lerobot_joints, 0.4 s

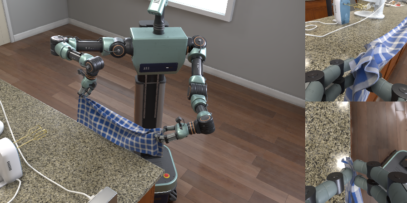R joints 7 95 131 97 -115 -96, 288 -437 1117, -29 -27 -92, -73 69 3, 0, tips 0 -13 145, 12 4 146, -12 4 146. L joints 56 -11 43 65 -94 9, 630 -90 1084, -14 -93 -34, -99 15 1, 0, tips 0 10 146, 12 -7 148, -12 -5 147. Torso joints 740. Camera 1742 -362 2061, -81 17 -56, 17 98 6
{"right_j1.pos": 6.7, "right_j2.pos": 94.8, "right_j3.pos": 131.4, "right_j4.pos": 97.2, "right_j5.pos": -115.2, "right_j6.pos": -95.9, "right_grip.pos": 0, "right_thumb_x.pos": 0.0, "right_thumb_y.pos": -12.9, "right_thumb_z.pos": 144.9, "right_index_x.pos": 11.5, "right_index_y.pos": 3.7, "right_index_z.pos": 145.9, "right_middle_x.pos": -11.5, "right_middle_y.pos": 3.8, "right_middle_z.pos": 146.1, "left_j1.pos": 56.1, "left_j2.pos": -11.0, "left_j3.pos": 43.4, "left_j4.pos": 64.6, "left_j5.pos": -93.9, "left_j6.pos": 9.4, "left_grip.pos": 0, "left_thumb_x.pos": 0.0, "left_thumb_y.pos": 9.7, "left_thumb_z.pos": 146.3, "left_index_x.pos": 11.5, "left_index_y.pos": -7.3, "left_index_z.pos": 148.4, "left_middle_x.pos": -11.5, "left_middle_y.pos": -5.3, "left_middle_z.pos": 147.3, "t1.pos": 740.2}

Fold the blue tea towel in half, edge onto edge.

{"right_j1.pos": 0.5, "right_j2.pos": 90.0, "right_j3.pos": 129.9, "right_j4.pos": 89.1, "right_j5.pos": -114.1, "right_j6.pos": -100.7, "right_grip.pos": 0, "right_thumb_x.pos": 0.0, "right_thumb_y.pos": -1.1, "right_thumb_z.pos": 139.9, "right_index_x.pos": 11.5, "right_index_y.pos": -5.3, "right_index_z.pos": 141.9, "right_middle_x.pos": -11.5, "right_middle_y.pos": -5.1, "right_middle_z.pos": 142.1, "left_j1.pos": 52.9, "left_j2.pos": -10.9, "left_j3.pos": 41.8, "left_j4.pos": 63.8, "left_j5.pos": -90.2, "left_j6.pos": 12.9, "left_grip.pos": 0, "left_thumb_x.pos": 0.0, "left_thumb_y.pos": -6.9, "left_thumb_z.pos": 138.7, "left_index_x.pos": 11.5, "left_index_y.pos": 7.7, "left_index_z.pos": 141.5, "left_middle_x.pos": -11.5, "left_middle_y.pos": 7.2, "left_middle_z.pos": 141.5, "t1.pos": 740.5}
